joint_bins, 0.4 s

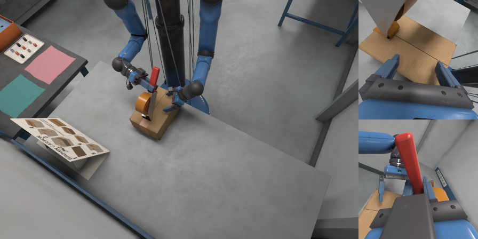R joints 12 -26 139 -107 71 77, 387 -77 294, 59 80 -13, 66 -39 64, 26. L joints -14 -1 114 46 -102 111, 387 -21 146, -9 -70 -70, -99 13 0, 94. Torso joints 731. Base. Camera 1019 91 1239, -43 -4 -90, 1 100 -5

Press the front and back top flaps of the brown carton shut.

128 128 128 128 128 128 1 130 155 93 135 105 95 255 128 128 128 128
